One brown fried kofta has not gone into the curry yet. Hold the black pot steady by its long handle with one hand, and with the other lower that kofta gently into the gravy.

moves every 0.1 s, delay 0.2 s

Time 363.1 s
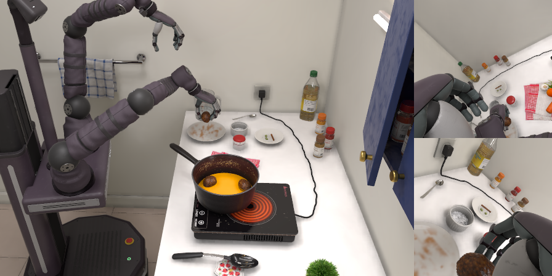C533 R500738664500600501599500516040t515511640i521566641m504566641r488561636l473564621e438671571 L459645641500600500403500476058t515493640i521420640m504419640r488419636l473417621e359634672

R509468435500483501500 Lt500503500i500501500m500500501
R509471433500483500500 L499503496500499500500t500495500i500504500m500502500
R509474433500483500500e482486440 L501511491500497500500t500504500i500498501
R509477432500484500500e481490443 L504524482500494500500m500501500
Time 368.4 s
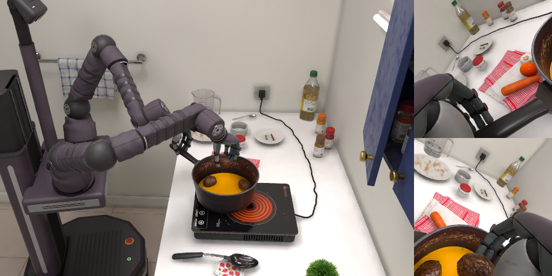C533 R515728560499600500555500583038t514512640i521566640m504565640r488561636l472563621e420677497 L474739594500600500432500427025t515482640i521442641m504442641r487441636l473443621e396643637

R500512495 Lt501482496i499509497m500506498l500502500
R501527490500500499500
R501542486
R501551485e501522487
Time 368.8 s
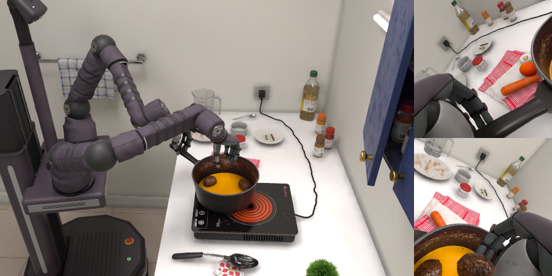C533 R515731559499600500555500583038t514512640i521566640m504565640r488561636l472563621e420678496 L474739594500600500432500427024t515481640i521443640m504442641r487441636l473445621e396643637

R501552488e503524488
R501544492
R499533496
R499522498
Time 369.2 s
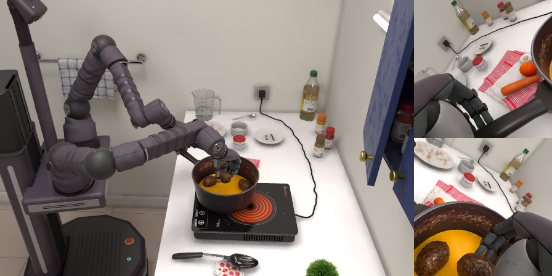C533 R516747554500600500555500583038t514512640i521566640m504565640r488561636l472563621e420685492 L474739594500600500432500427024t515481640i521443640m504442641r487441636l473446621e396643637

R499517499
R499512500
R499507501
Rt501507499i500496499m500497499r500498500l500498500
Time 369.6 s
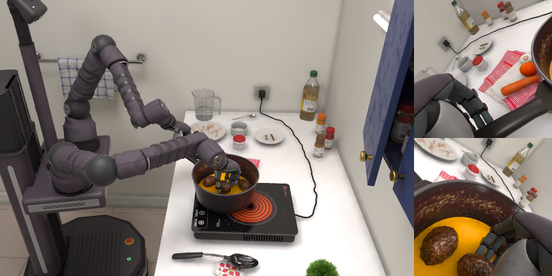C533 R516755553500600500555500583038t514512640i521566640m504565640r488561636l472563621e421688491 L474739594500600500432500427024t515481640i521443640m504442641r487441636l473446621e396643637

hold
hold
hold
Rt500503500i500501500m500502500r500504500l500505500
